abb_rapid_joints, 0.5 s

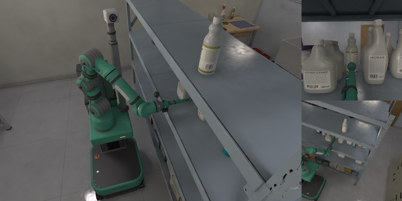R joints -45 -13 28 116 103 69 11, 306 558 76, -2 100 0, 99 2 16, 40. Torso joints 513. Camera 997 117 776, -71 19 -67, 26 96 -1
MoveAbsJ [-44.9,-13.3,28.2,116.5,103.3,69.0,11.1], vmax, fine, tool0;
g_MoveTo 40.0;
Set_torso [513.2];

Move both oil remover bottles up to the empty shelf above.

MoveAbsJ [-51.4,-6.7,27.7,109.3,110.7,63.3,10.6], vmax, fine, tool0;
g_MoveTo 0.0;
